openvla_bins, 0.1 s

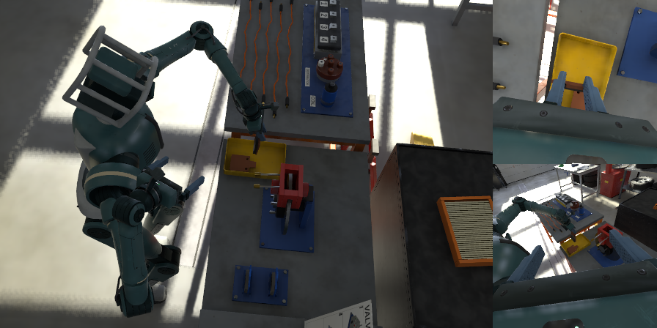R -172 19 1380, 52 -45 73, 84 44 -33, 110. L 64 -114 1978, 31 54 78, -10 83 -54, 30. Base. Camera 1742, 5 -54 -84

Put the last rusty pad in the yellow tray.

128 128 128 128 128 128 255 127 130 132 128 128 128 1 128 128 128
